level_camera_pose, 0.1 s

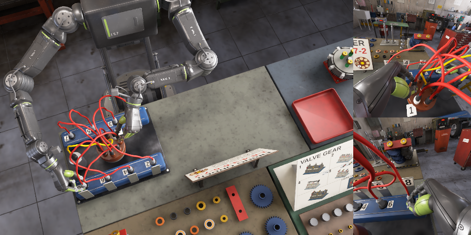R -379 1378 302, 71 71 2, 2 1 -100, 0, tips 19 40 122, 15 65 127, 7 45 62, -10 44 56, -23 42 50. L -230 1279 472, -61 73 -32, -47 0 88, 2, tips 15 -35 124, 16 -60 126, 7 -45 63, -10 -43 56, -22 -41 51. Base. Camera 1458, 0 92 40, 100 0 0
R405844325571571502502501400000t500500500i500500500m500500500r500500500l500500500 L442820368439573468453500588002t500500500i500500500m500500500r500500500l500500500 B500500500

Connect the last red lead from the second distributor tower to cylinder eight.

R406849326569572505503504400000t500523489i507463483 L442820368439573468453500589000t501488496i502511496r500501500l501500500 B500500499
